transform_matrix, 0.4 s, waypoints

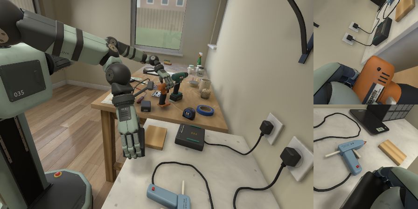R 592 -73 109, 24 27 -93, 29 -94 -20, 81, tips 12 -6 103, 17 95 99, 3 95 102, -10 97 97. L 599 477 95, 32 -9 -94, -66 69 -29, 33, tips 15 -21 104, 17 -68 107, 3 -65 105, -10 -67 102. Camera 691 -425 416, -14 89 -44, 97 20 10
right matrix: 0.928 0.288 0.237 0.592 0.221 -0.937 0.272 -0.073 0.300 -0.200 -0.933 0.109; gripper: 0.081; thumb: 0.012 -0.006 0.103; index: 0.017 0.095 0.099; middle: 0.003 0.095 0.102; ring: -0.010 0.097 0.097
left matrix: -0.678 -0.660 0.325 0.599 -0.716 0.693 -0.088 0.477 -0.167 -0.292 -0.942 0.095; gripper: 0.033; thumb: 0.015 -0.021 0.104; index: 0.017 -0.068 0.107; middle: 0.003 -0.065 0.105; ring: -0.010 -0.067 0.102

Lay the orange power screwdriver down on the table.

right matrix: 0.950 0.239 0.202 0.601 0.209 -0.965 0.158 -0.074 0.233 -0.107 -0.967 0.056; gripper: 0.073; thumb: 0.013 0.025 0.104; index: 0.017 0.079 0.104; middle: 0.004 0.083 0.104; ring: -0.011 0.094 0.098
left matrix: -0.678 -0.659 0.326 0.597 -0.716 0.693 -0.088 0.479 -0.168 -0.293 -0.941 0.087; gripper: 0.018; thumb: 0.017 -0.053 0.090; index: 0.017 -0.057 0.107; middle: 0.003 -0.051 0.101; ring: -0.011 -0.066 0.102
